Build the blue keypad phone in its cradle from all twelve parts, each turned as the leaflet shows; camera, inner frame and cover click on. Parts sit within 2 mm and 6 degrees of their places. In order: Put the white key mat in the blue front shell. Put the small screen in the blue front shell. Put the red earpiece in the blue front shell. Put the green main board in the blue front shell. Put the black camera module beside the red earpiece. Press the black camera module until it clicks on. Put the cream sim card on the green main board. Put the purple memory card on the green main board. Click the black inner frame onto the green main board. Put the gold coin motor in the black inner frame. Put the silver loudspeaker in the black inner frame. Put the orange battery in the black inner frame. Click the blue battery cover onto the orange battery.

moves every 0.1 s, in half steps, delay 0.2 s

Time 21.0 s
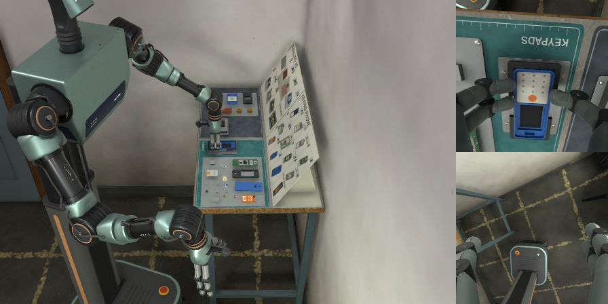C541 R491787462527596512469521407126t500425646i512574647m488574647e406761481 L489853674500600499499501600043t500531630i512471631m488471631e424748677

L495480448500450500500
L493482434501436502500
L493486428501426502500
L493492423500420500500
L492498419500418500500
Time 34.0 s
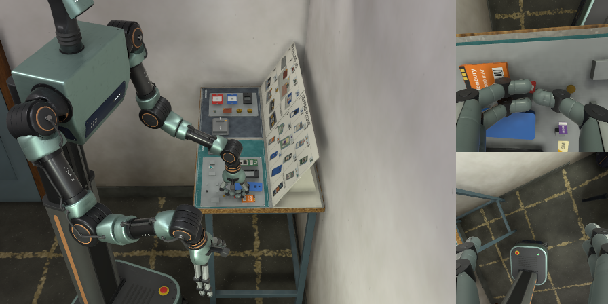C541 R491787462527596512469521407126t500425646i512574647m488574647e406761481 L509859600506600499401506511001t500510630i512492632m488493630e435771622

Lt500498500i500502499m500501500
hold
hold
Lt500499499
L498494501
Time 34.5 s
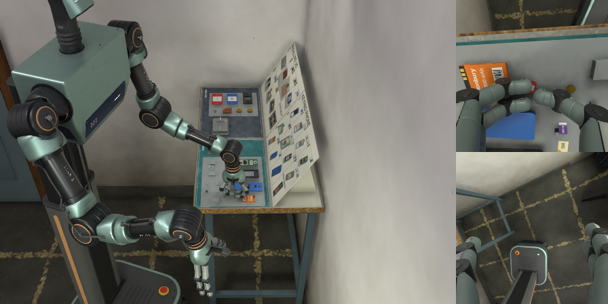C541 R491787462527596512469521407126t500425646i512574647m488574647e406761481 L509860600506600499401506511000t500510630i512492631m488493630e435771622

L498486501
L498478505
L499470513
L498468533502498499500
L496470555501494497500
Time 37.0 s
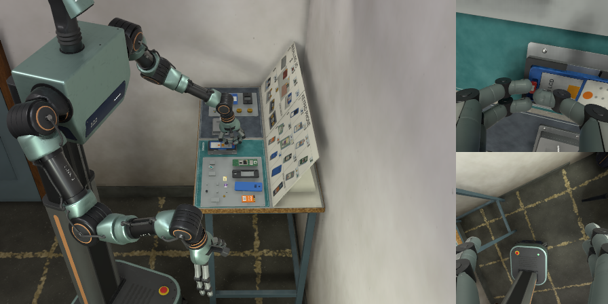C541 R491787462527596512469521407126t500425646i512574647m488574647e406761481 L508855676515598510402516492000t500510629i512492631m488493630e432754668

hold
hold
hold
L497496499
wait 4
L497500499500498500500
L497502499
L497504499
L498502501
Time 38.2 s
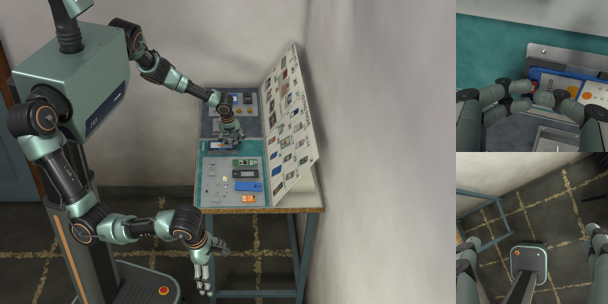C541 R491787462527596512469521407126t500425646i512574647m488574647e406761481 L508855676515598510402516491000t500510629i512492631m488493630e432755668

hold
hold
Lt500499500i500501500
Lt500499500i500501500
Lt500502500i500498500m500498500
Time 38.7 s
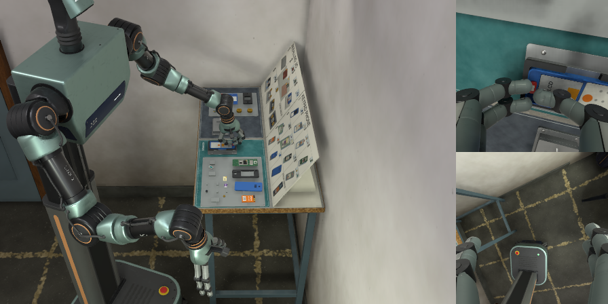C541 R491787462527596512469521407126t500425646i512574647m488574647e406761481 L508856676515598510402516491001t500510630i512492631m488493630e432755668

Lt500503500i500497500m500497500
hold
L497498499t500501500
hold
hold
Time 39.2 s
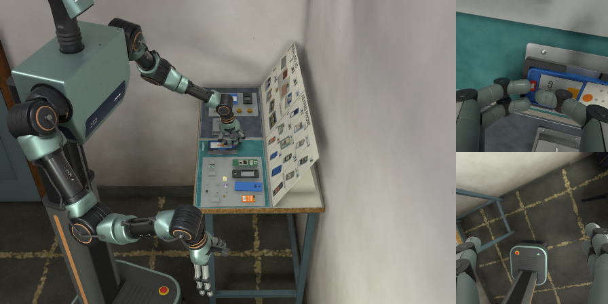C541 R491787462527596512469521407126t500425646i512574647m488574647e406761481 L508856676515598510402516491006t500513630i512490631m488490630e432755668

hold
L499488498500498500500t500507500i500490500m500491500
L499476496498494501500t500513500i500482500m500485500
L503472490496484500500i500486500
L505476479494472500500i500493500
L510478466491454499500
L513480458487440501500
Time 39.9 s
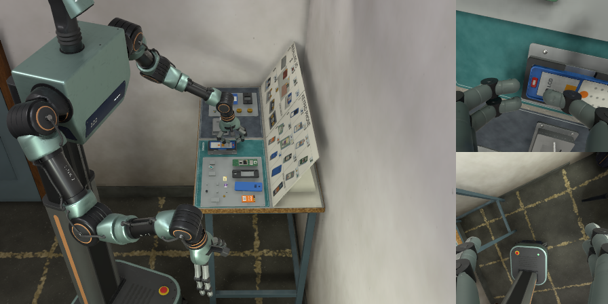C541 R491787462527596512469521407126t500425646i512574647m488574647e406761481 L509852675514599510403516482031t500524630i512475631m488477630e432753670

L515486451486432503500
L517490446486426503500
L517496446488424503500
L518500448491424504500
L517504450491426506500
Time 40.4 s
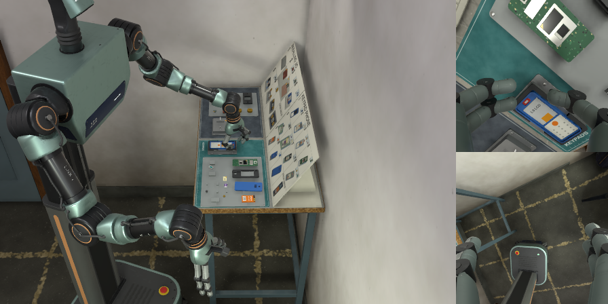C541 R491787462527596512469521407126t500425646i512574647m488574647e406761481 L513848661507600505434508425034t500526630i512475631m488475630e436757664

L516508453491432506500
L510510461493444505500
L509512468497454503500
L506512476499466503500
L503514481498474501500
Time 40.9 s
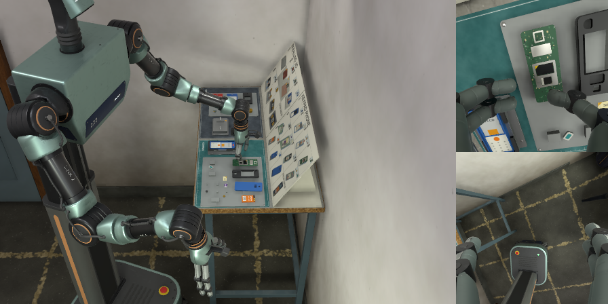C541 R491787462527596512469521407126t500425646i512574647m488574647e406761481 L517851651502600501481501402033t500526630i512475631m488475630e443760654

L502516488498482501500
L499516492498490501500
hold
L497502499500498500500
L498498501
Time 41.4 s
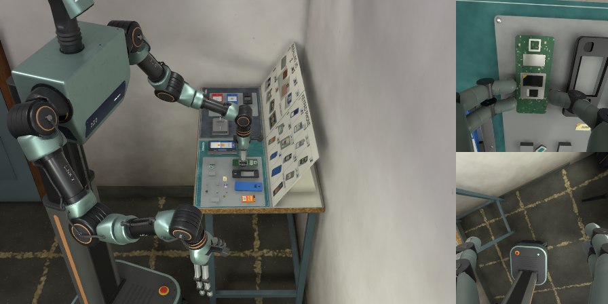C541 R491787462527596512469521407126t500425646i512574647m488574647e406761481 L518855647500600499500499400033t500526630i512475631m488475630e446761649

hold
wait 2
L498500501
L499502503502502499500
L498506501
L498506501
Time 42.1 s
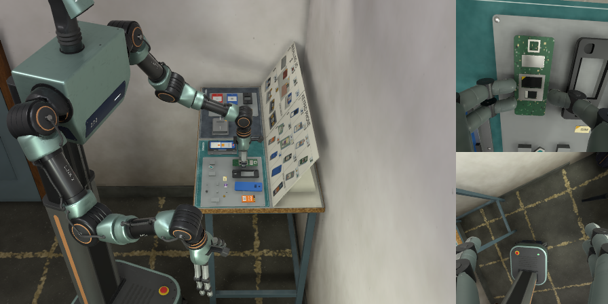C541 R491787462527596512469521407126t500425646i512574647m488574647e406761481 L518856647500600500500500400033t500526630i512475631m488475630e447761649

L497506499
L497506499
hold
hold
hold
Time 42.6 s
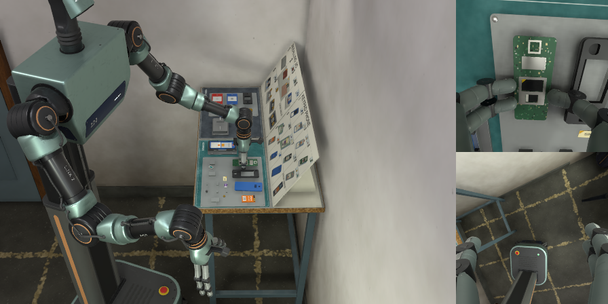C541 R491787462527596512469521407126t500425646i512574647m488574647e406761481 L518858647500600500499500400033t500526630i512475631m488475630e448761647

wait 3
L498500501
hold
hold
L497498499t500494500i500504500m500504500
Li500505500m500505500
Li500505500
Lt500502500i500505500m500505500
Lt500501499i500501499m500501499
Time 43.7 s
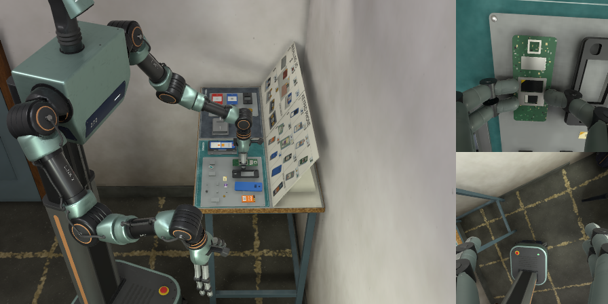C541 R491787462527596512469521407126t500425646i512574647m488574647e406761481 L518858647500600500499500400026t500521630i512478631m488478631e448761647

Lt500500499
Lt500497499i500501500m500501500
Li500501500m500501500
hold
Lm500502499
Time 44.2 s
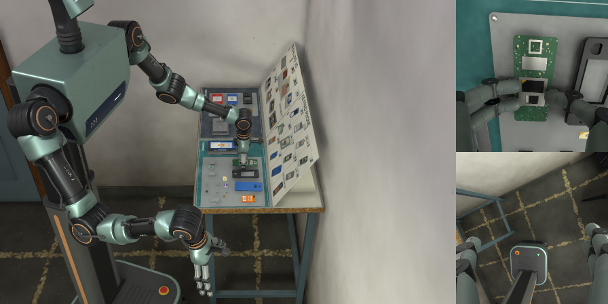C541 R491787462527596512469521407126t500425646i512574647m488574647e406761481 L518858647500600500499500400026t500522629i512479631m488479631e448761647

hold
L498496501
L498490501
L498482501
L493472505
L486466514
L471466531
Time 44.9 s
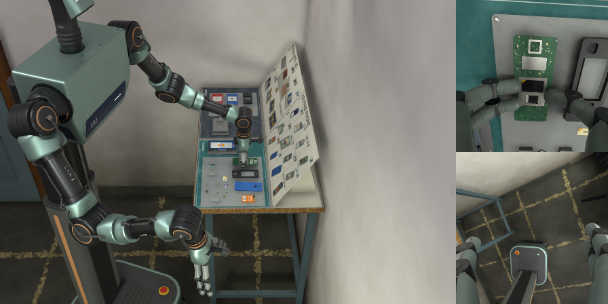C541 R491788462527596512469521407126t500425646i512574647m488574647e406761481 L518854648500600500499500400026t500522630i512479631m488479631e446761649

L455468548
L437476570498498501500
L429486580
L431496575
L443506562
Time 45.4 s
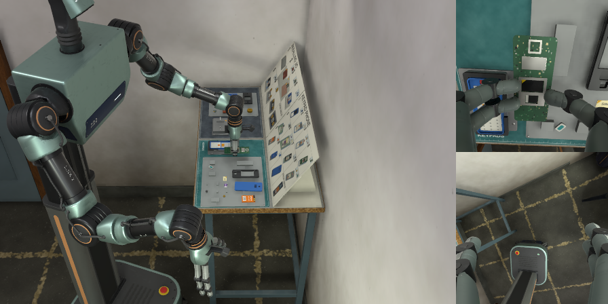C541 R491787462527596512469521407126t500425646i512574647m488574647e406761481 L504848664500600500500500400026t500522630i512479631m488479631e434755667

L456512547
L468514534
L478516521
L483516516
L488514507
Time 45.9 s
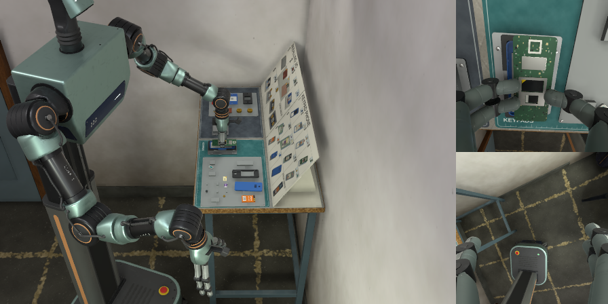C541 R491787462527596512469521407126t500425646i512574647m488574647e406761481 L495852674500600500500500400026t500522630i512479631m488479631e428750675

L494512502
hold
hold
hold
L496498501
